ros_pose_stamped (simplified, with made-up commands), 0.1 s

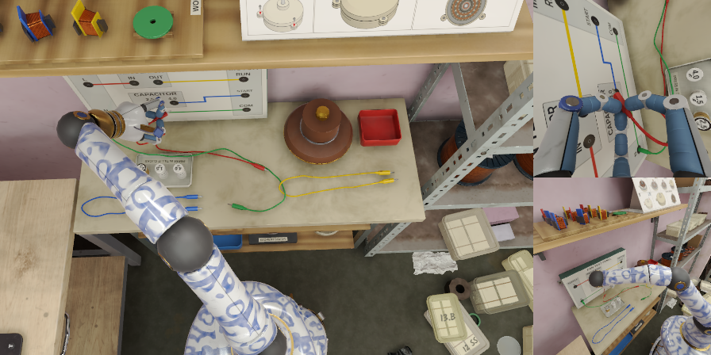R 615 180 190, 47 -49 -73, -37 64 -67, 8, tips 0 -10 130, 12 6 132, -12 5 131. Base. Camera 55 -16 1129, 36 -4 -93, -13 -99 -1
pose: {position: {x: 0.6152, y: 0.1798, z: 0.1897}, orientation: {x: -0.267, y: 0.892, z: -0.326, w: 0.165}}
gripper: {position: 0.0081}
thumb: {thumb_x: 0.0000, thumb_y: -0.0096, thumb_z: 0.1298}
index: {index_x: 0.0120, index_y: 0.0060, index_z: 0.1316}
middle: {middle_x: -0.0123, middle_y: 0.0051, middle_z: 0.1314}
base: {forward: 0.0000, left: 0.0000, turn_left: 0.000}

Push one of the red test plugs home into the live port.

pose: {position: {x: 0.6186, y: 0.2049, z: 0.1967}, orientation: {x: -0.335, y: 0.863, z: -0.318, w: 0.207}}
gripper: {position: 0.0000}
thumb: {thumb_x: 0.0000, thumb_y: -0.0089, thumb_z: 0.1298}
index: {index_x: 0.0004, index_y: 0.0031, index_z: 0.1236}
middle: {middle_x: -0.0006, middle_y: 0.0036, middle_z: 0.1235}
